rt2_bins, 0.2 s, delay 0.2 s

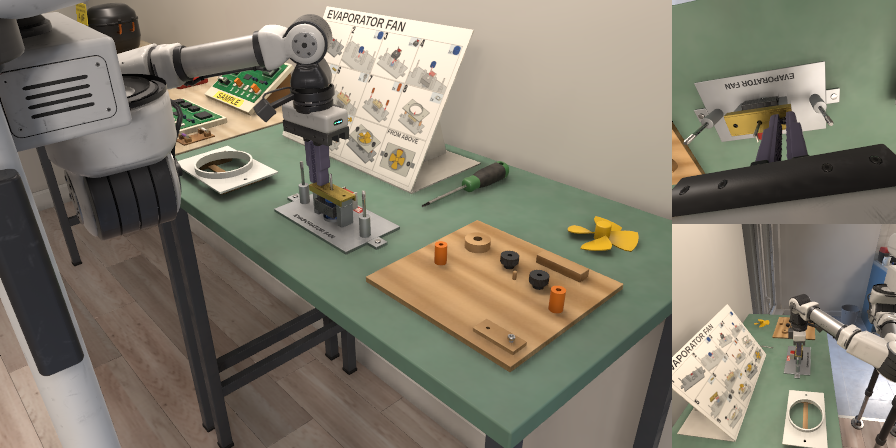R 584 144 64, 0 0 -100, -13 99 0, 8. Base. Camera 96 -648 483, 48 73 -48, 82 -57 -6

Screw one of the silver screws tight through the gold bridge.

0 128 128 128 127 129 123 203 128 128 128
